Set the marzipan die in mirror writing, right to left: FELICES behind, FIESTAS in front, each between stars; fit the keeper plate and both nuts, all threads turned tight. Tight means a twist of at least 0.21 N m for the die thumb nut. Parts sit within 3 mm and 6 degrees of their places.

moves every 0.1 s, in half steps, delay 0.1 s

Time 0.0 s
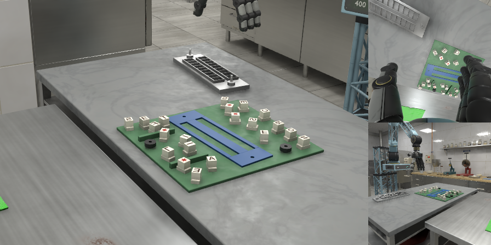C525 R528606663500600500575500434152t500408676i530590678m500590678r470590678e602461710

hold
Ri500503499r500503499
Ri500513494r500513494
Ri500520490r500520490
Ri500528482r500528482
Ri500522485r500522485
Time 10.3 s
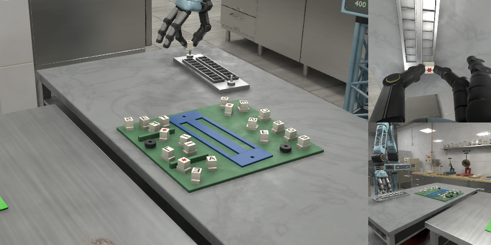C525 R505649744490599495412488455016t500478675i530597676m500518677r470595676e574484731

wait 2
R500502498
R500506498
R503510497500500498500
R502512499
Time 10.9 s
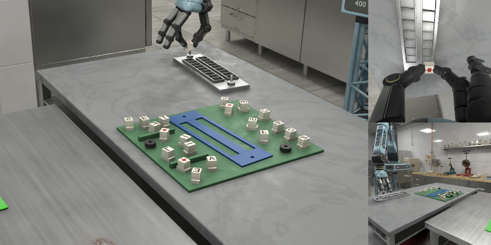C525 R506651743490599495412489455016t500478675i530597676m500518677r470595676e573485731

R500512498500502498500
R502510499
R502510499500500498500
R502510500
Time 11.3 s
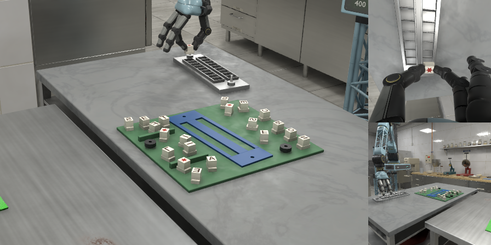C525 R506653743492600495411490455016t500478675i530597676m500518677r470595676e571486730

R500512500
R500512500
R500510500
R500510500
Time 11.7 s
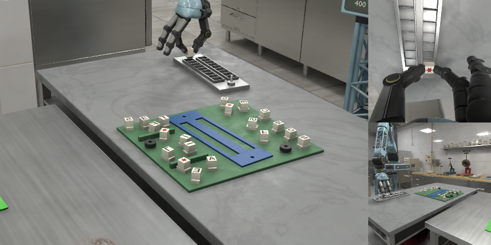C525 R506656743492600495411491455016t500478675i530597676m500518677r470595676e570488731

R500512500
R500512500
R500510500
R500510500
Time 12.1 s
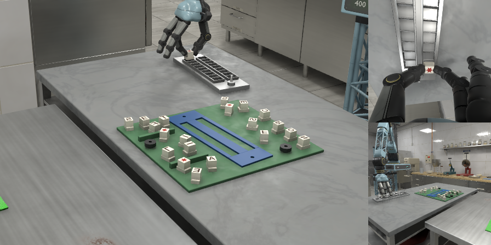C525 R506658743492600495411491455016t500478675i530597676m500518677r470595676e569490731

R500510498
R500508498
R500506500
R502506500
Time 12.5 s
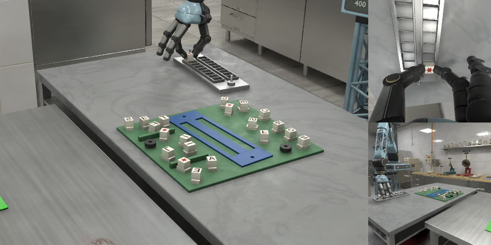C525 R506660743492600495411491455016t500478675i530597676m500518677r470595676e568491732

hold
hold
Rm500477491
hold
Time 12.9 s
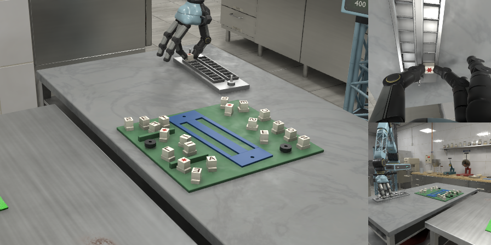C525 R506661743492600495411491455016t500478675i530597676m500518677r470595676e567491732

Rt500508497m500487495
Rt500501500m500499500
Rt500499500m500500499
Rm500501500
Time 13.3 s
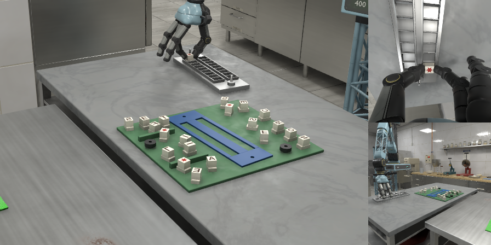C525 R506661743492600495411491455019t500477676i530597676m500519678r470595676e567491732

Rt500499499
Rt500499500m500500499
Rt500496500m500503500
Rt500496500m500504500
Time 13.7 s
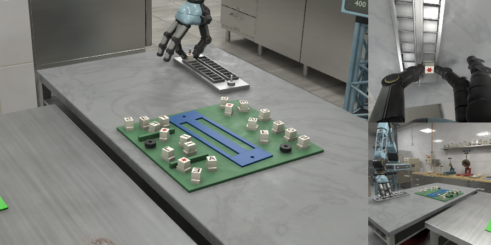C525 R506661743492600495411491455022t500476675i530597676m500520677r470595676e567491732

Rm500503500
Rt500499500i500512493m500503500r500514493
Ri500520488r500520489
Ri500520487r500523486
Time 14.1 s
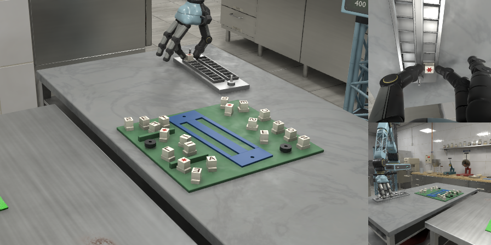C525 R506661743492600495411491455028t500473675i530607671m500524678r470606671e567491732

Ri500514490m500501500r500515489
Ri500506495r500511491
R500498500t500499500i500505496
R500492500i500505496r500503497
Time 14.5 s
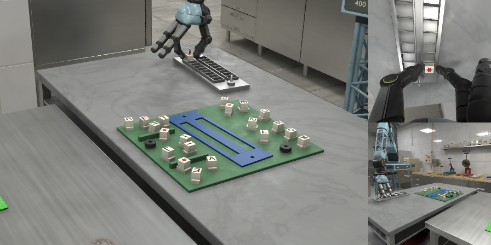C525 R506660743492600495411491455029t500473675i530618662m500525678r470619662e568491732

R500484500i500505496r500505496
R500476498i500505496
R506460485500498500500r500503497
R516436454500492500500r500505496
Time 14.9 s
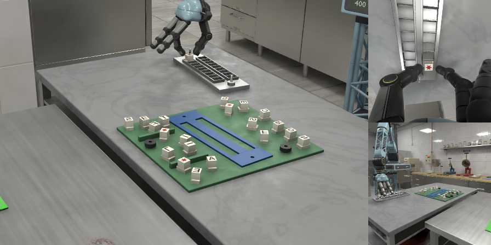C525 R506655742492600495411490455030t500472675i530623658m500525678r470621660e571487730

R527436420500486500500i500502498
R536464391502480500500
R542492376500476500500
R541502372500474500500r500503497
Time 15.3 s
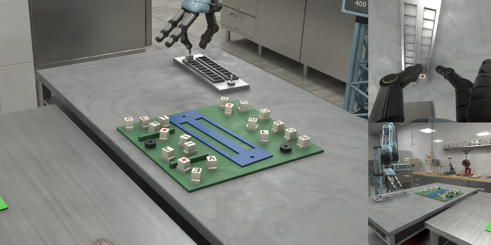C525 R513647720491599494419490443030t500472675i530623659m500525678r470623659e578478719

R542500375500474500500
R543498373500472500500
R543498373498470500500
R542500375498470500500e518494437
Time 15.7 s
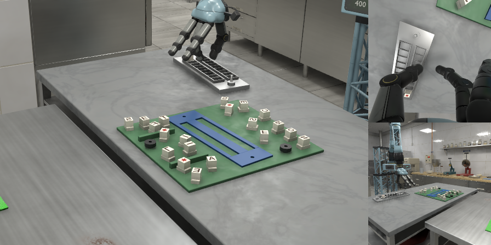C525 R522646693493599493432490427030t500472675i530623659m500525678r470622659e582476706

R542500375498470500500e519498435
R543500371500468500500e518498438
R543498373500468500500e517500440
R542498375498468500500e517502440
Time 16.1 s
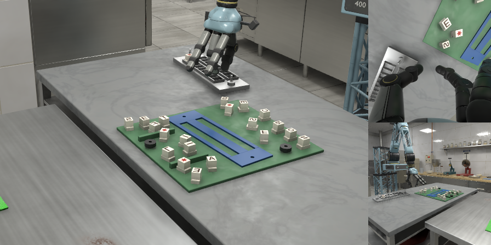C525 R530646665494599491451490413030t500472675i530623659m500525678r470622659e586476691

R542500375498470500500
R542500375498470501500
R540500374498470501500
R542498375498472500500
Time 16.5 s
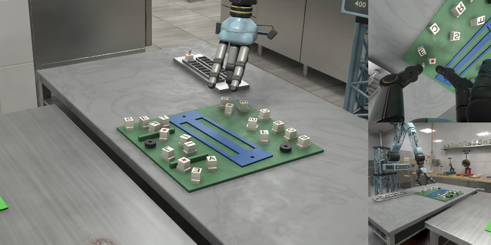C525 R539646638496599489472489405030t500472675i530623659m500525678r470622659e590477678

R543498373498474500500
R543498373498476500500
R541502380498480500500
R536506391498484501500
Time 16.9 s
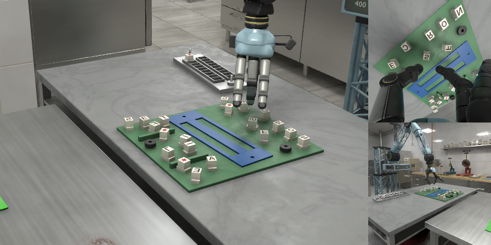C525 R548646611499599488490488401030t500472675i530623659m500525678r470622659e594481664

R528516412498488501500
R518530445
R509536473500498500500
R502526492
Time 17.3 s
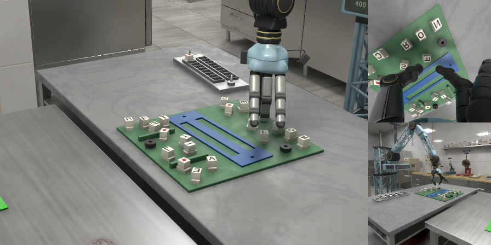C525 R552652597499599488495488401030t500472675i530623659m500525678r470622659e594487654

R500512500
R500504502
hold
hold
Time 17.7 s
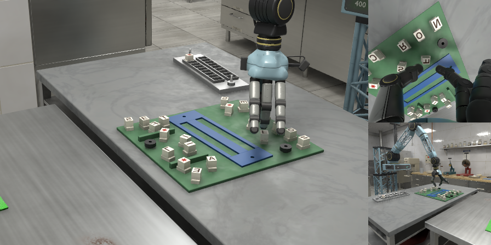C525 R552654597499599488495488401030t500472675i530623659m500525678r470622659e594488654

hold
R505510505
R510522511498498500500
R508536508
R503540505500498500500
